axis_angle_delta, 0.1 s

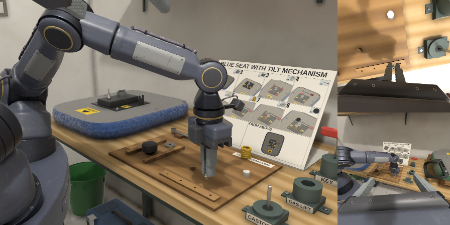R 283 -347 415, 62 67 -41, 75 -66 4, 110. L 501 -119 65, 2 -2 -100, 21 -98 2, 8. Base. Camera 248 -724 391, 24 93 -28, 97 -25 0

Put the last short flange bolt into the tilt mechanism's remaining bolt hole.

right position: 0.0 0.0 0.0; rotation: -0.87 -0.46 -0.19 0.1
left position: -0.2 5.3 2.3; rotation: -0.30 -0.48 0.82 5.5; gripper: 0.0
